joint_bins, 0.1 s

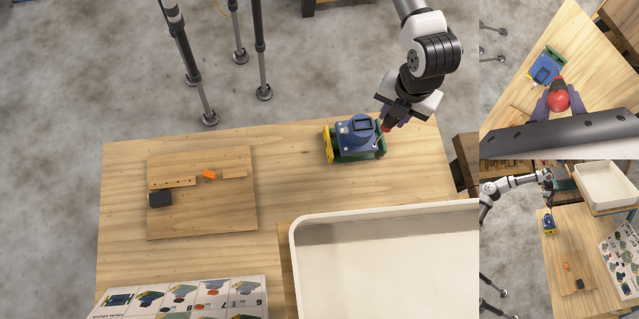R joints -44 110 101 61 68 90 -138, 869 145 240, 1 0 -100, 85 53 1, 31. Torso joints 670. Base. Camera 1072 -254 995, -34 6 -94, 43 90 -9

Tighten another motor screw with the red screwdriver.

129 129 129 129 129 128 127 50 128 128 128 128
